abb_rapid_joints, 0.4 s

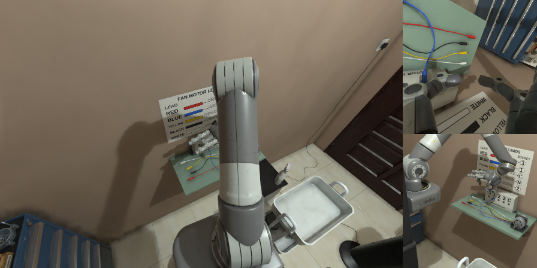R joints 13 38 -21 108 -106 -86 32, 514 -79 161, 0 66 -75, -33 71 62, 31, tips 0 -28 158, 30 124 157, 0 26 160, -30 123 159. Torso joints 909. Base. Camera 14 129 857, 64 -24 -73, -35 -94 0
MoveAbsJ [12.9,38.0,-21.1,107.6,-105.6,-86.4,32.1], vmax, fine, tool0;
g_MoveTo 30.9;
Set_thumb [0.0,-28.2,157.7];
Set_index [30.3,124.4,156.9];
Set_middle [0.0,26.0,160.1];
Set_ring [-30.3,122.7,158.8];
Set_torso [908.5];
Set_base [0.0,0.0,0.0];

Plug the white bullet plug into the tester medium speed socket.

MoveAbsJ [-7.0,32.0,-23.9,115.0,-120.2,-62.0,17.9], vmax, fine, tool0;
g_MoveTo 30.5;
Set_thumb [0.0,-27.9,157.4];
Set_index [30.3,124.1,157.2];
Set_middle [0.0,26.4,159.6];
Set_ring [-30.3,125.7,155.8];
Set_base [-0.1,0.0,0.0];
